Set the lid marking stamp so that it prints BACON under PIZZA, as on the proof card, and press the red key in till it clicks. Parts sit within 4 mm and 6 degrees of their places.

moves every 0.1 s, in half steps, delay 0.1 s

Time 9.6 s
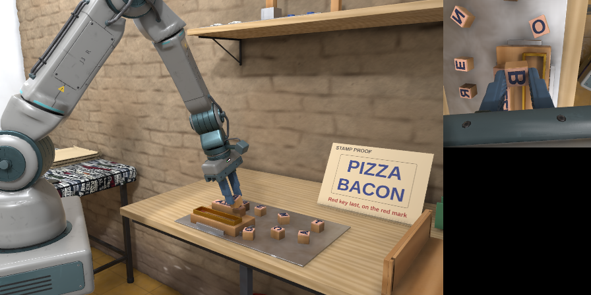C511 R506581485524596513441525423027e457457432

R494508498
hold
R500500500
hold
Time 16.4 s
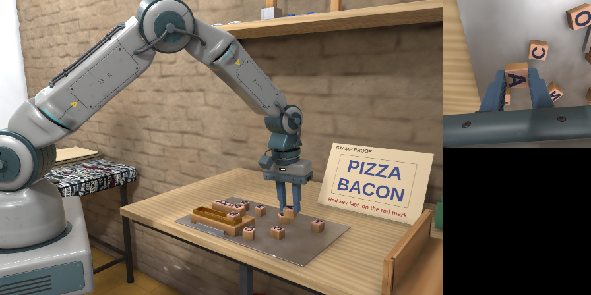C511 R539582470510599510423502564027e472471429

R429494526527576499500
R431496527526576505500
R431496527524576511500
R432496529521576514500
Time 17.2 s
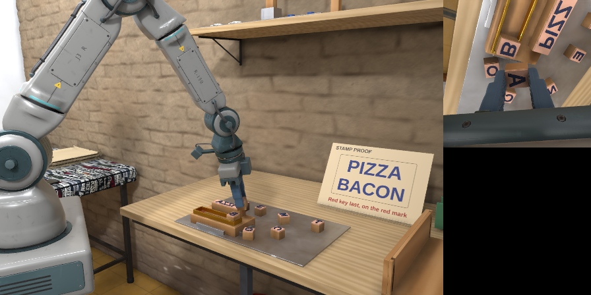C511 R509580482519596521529474592027e451455441

R462508519500548516500
R478510511499526510500
R491508504499510504500
R498504499
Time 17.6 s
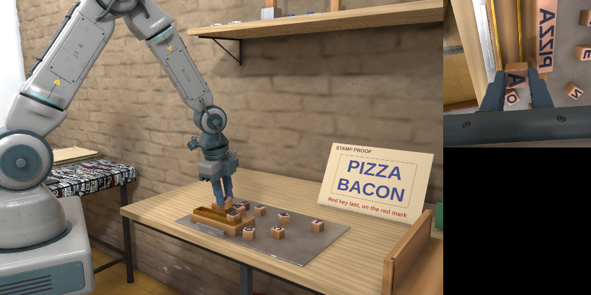C511 R500582487514598516562479575027e445454450

hold
hold
hold
R500512500
R501524498
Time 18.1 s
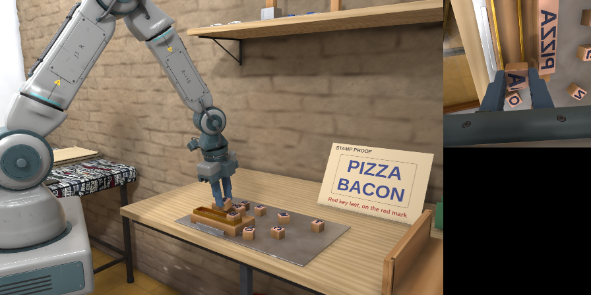C511 R500582487514598515563479575027e445454451

R501526498
R501520498
R501516498499500502500
R503514497497500505500
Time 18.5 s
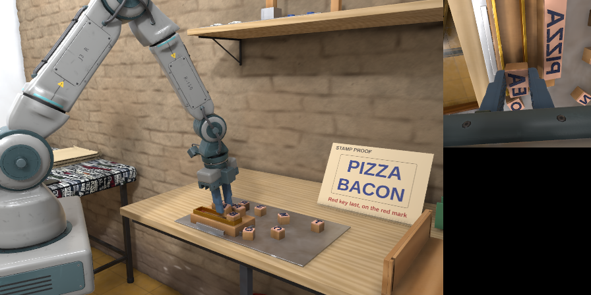C511 R500587487514598515563479575027e448457452

R504512499489500511500
R504510501479500515500
R504512501479500515500
R504510501484500512500
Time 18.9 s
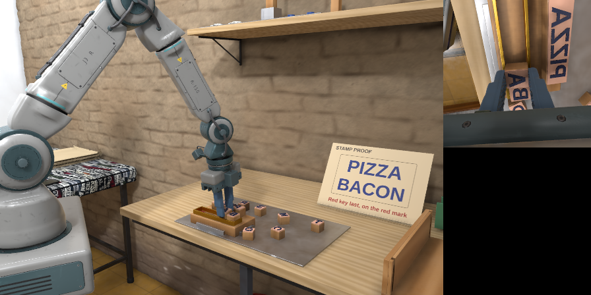C511 R500590486506600508564490576027e450460457

R504506499490500506500
hold
hold
R502502499500500500510
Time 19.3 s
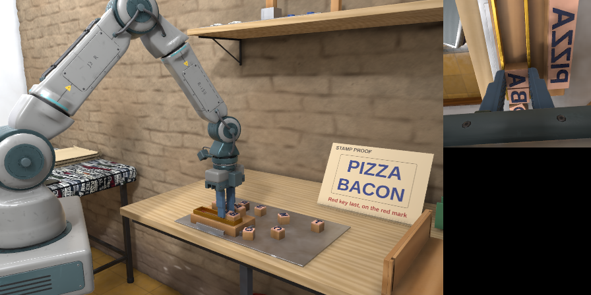C511 R500591487500600500565500576027e451463462

R502502499500500500507
hold
hold
R500496500
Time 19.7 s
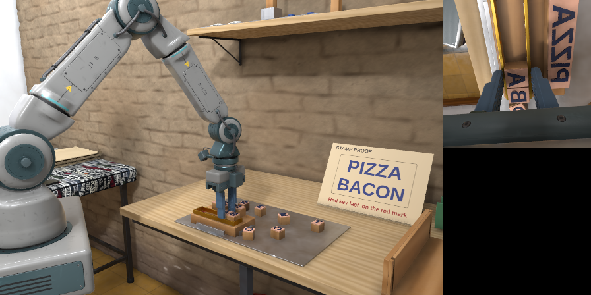C511 R501592486500600500565500576034e452464462

R500488500
R500476500501498498500
R505464497498492491500
R514458493494484482500
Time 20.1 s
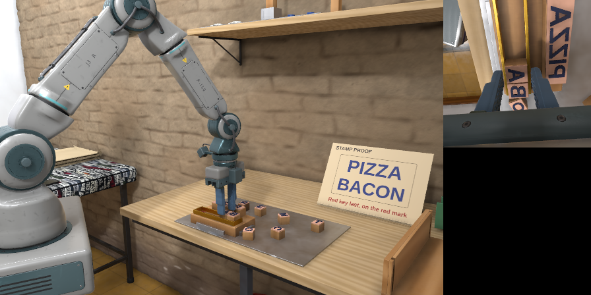C511 R501588486501600500563500577034e450462461

R525466490487468470500
R537476485482454460500
R546484483475444460500
R551488481471436467500
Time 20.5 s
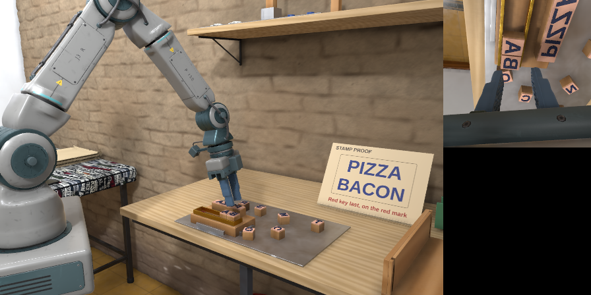C511 R508581483530595492535497594034e438458465

R555494480467432483500
R558498476466432497500
R561504475472434513500
R556506476476436527500e582512433
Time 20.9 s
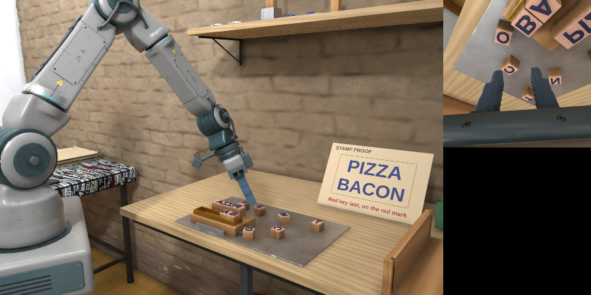C511 R519581479540591489491516598034e440460467

R552510477486440536500e589520424
R544514483497446543500e593530417
R537516485503454544500e590540419
R529520485506460541500
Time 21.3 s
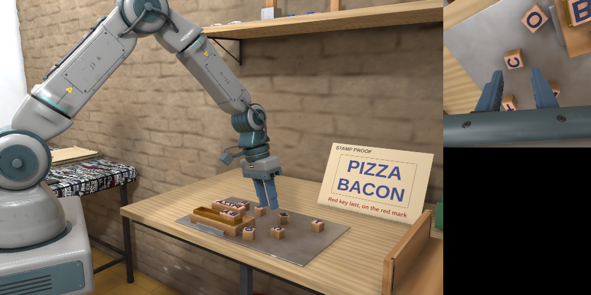C511 R531583475514599496443511582034e463466447

R519520491507472529500
R509518496504486516500
R502512501
hold
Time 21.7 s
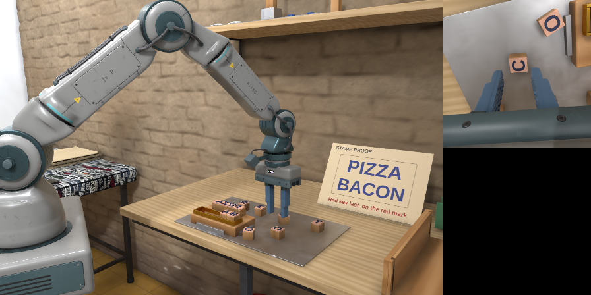C511 R533587473500600500432500573034e471472441

R500500500
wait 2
R500504500
R499512502
R501524502
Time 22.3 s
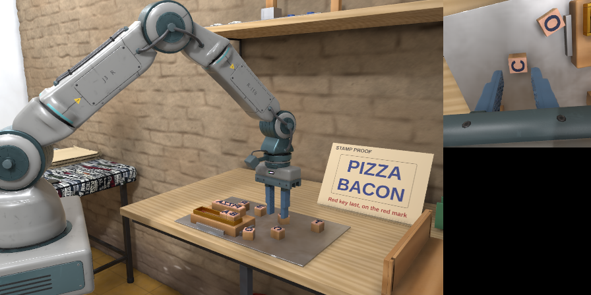C511 R533587473500600500432500574034e472473442

R501534502500498500500
R501536502
R502536501
R500530500
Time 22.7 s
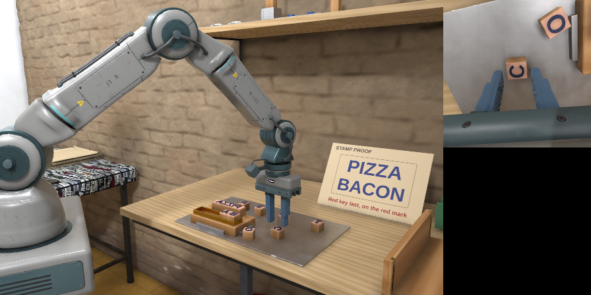C511 R534593474500600500432500573034e474477443

R500522500
R500512500
hold
hold
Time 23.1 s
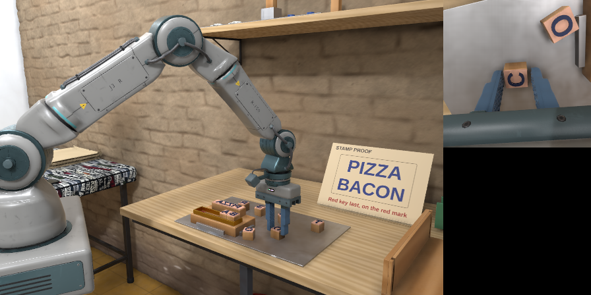C511 R534599474500600500432500573034e476480444

R499498498500500500466
hold
R500500500
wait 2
R500492500
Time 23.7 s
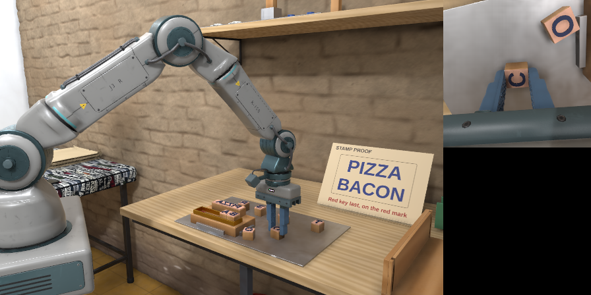C511 R534599474500600500432500573027e476480444

R500480500
R498460499
R498442499500502500500
R488438505505514497500
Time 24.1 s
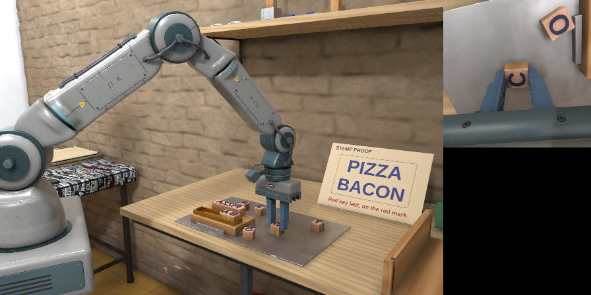C511 R534594474500600500432500573027e475477443

R472448511512528493500
R456464517522544489500
R442480522528558489500
R436490524529566493500
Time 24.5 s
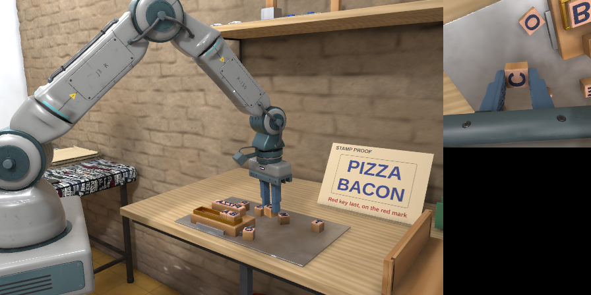C511 R528583476506600508447496585027e466466440

R435494526528568497500
R434494528524568502500
R432496529523570508500
R432496531517572513500
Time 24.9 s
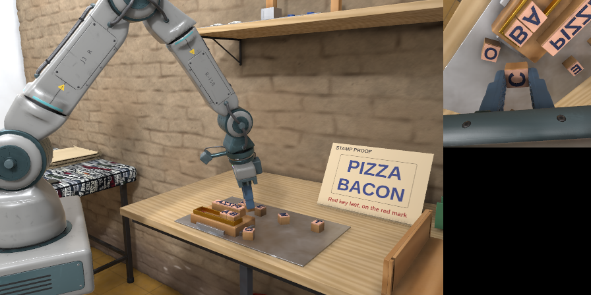C511 R514581482516596522495479598027e455457440

R433498532510572517500
R440500531502564517500
R450506526498554516500
R464508517496538514500
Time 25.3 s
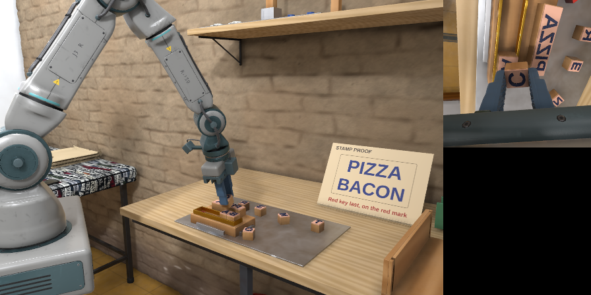C511 R500581488516596521546474585027e445453449

R481510507496522507500
R493506502
R498502501500502500500
hold
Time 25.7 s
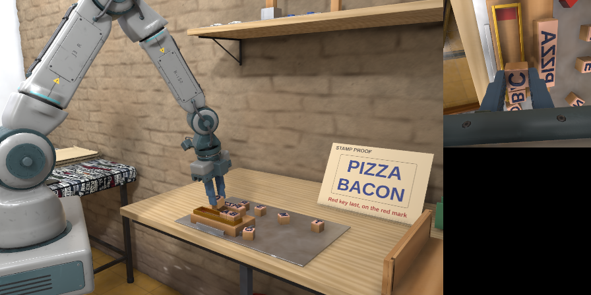C511 R495583491514598516563479575027e441454456

hold
R500502500
R501512498
R503520497
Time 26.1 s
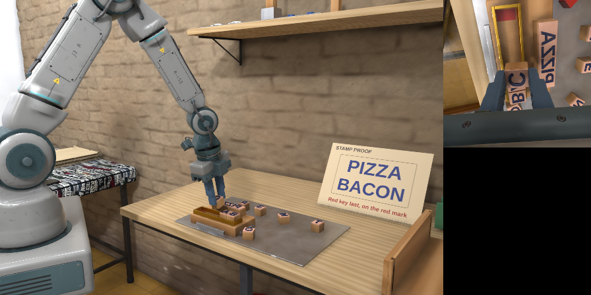C511 R495583491514598516563479575027e441454456

R502522499500498500500
R500520500
R501516498499500502500
R503514497497500503500
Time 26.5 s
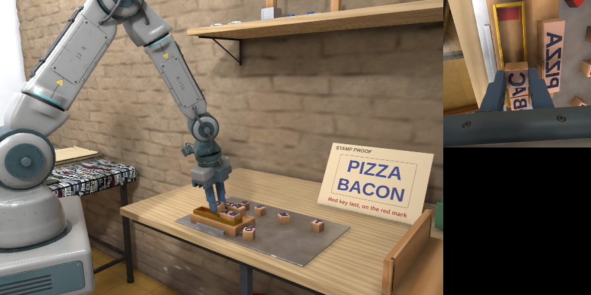C511 R495587490513598516563479575027e444456457

R502514499487500511500
R504512501479500517500
R504510501479500517500
R504508501484500512500
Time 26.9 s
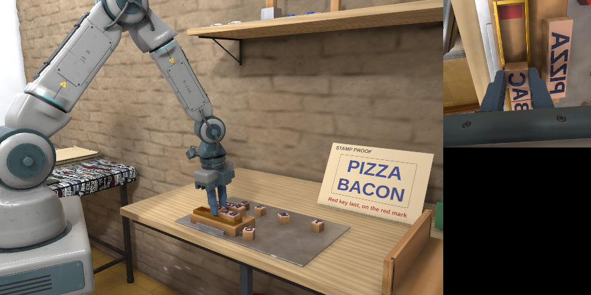C511 R496591490504600505564493577027e446462465

R502506501490500506500
R502502501
hold
hold
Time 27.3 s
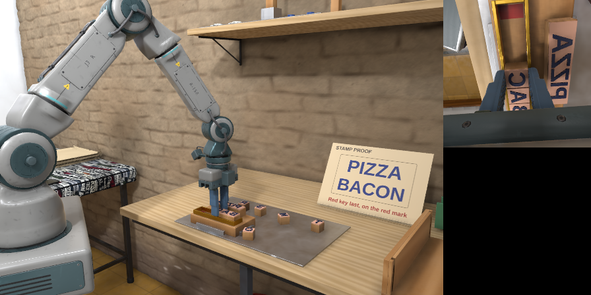C511 R496592490500600499564501577027e446463468

R502500501502500499510
R502500501501500498507
R501500498500500500500
hold
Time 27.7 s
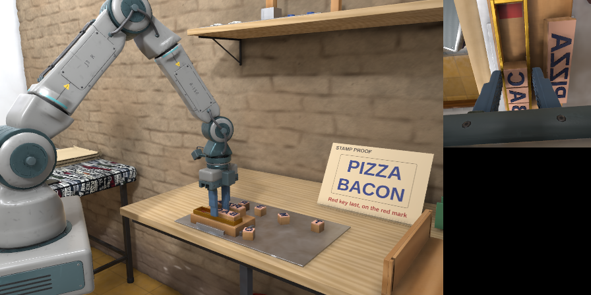C511 R496592490500600500564500577034e446463468

R500494500
R498482499
R501470498499496496500
R505460495496486491500
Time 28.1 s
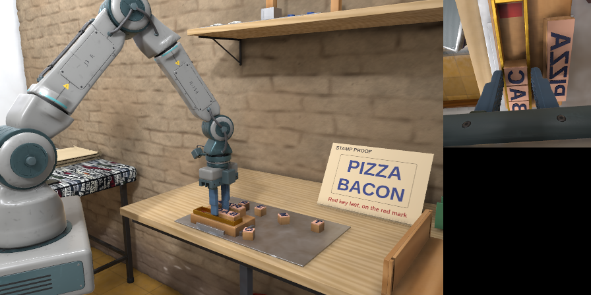C511 R496590490500600500564500577034e445462467

R511460490493468481500
R517472484489450472500
R520484480484438469500
R522490479479432471500
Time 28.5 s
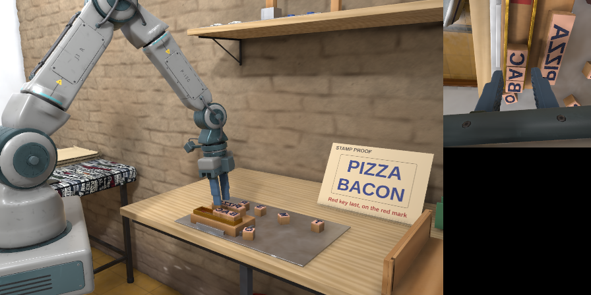C511 R498583488514599497545496589034e438457465

R525494478475428479500
R525494476473428486500
R525498476472428495500
R527500476472426505500
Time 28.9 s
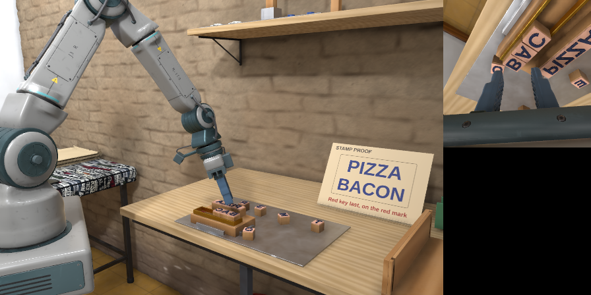C511 R503581483533594493494509599034e433456467

R528504474474426514500
R528506474476426520500
R525508476482430528500
R523508477491436535500
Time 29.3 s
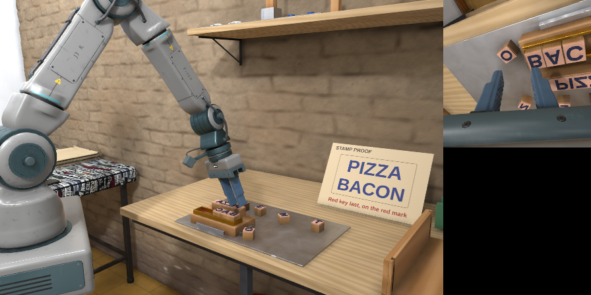C511 R509582478530595493441524577034e443456458

R520510479496440536500
R517516482501448533500
R511520489503460528500
R506520493502476517500
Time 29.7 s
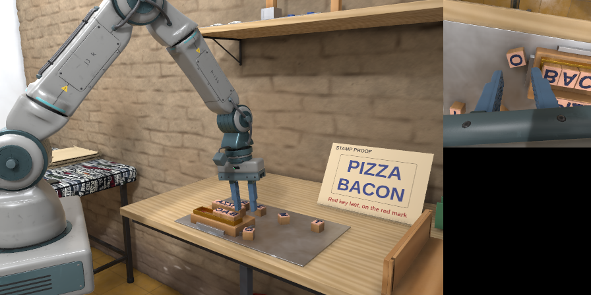C511 R514584474508600498410507543034e459460441

R503514497500490506500
hold
R500502500
hold
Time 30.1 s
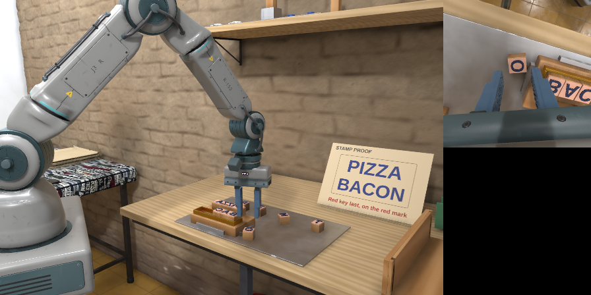C511 R515587473500600500405500533034e464464438

hold
R500508500
R501516502
R501528504
R503534505
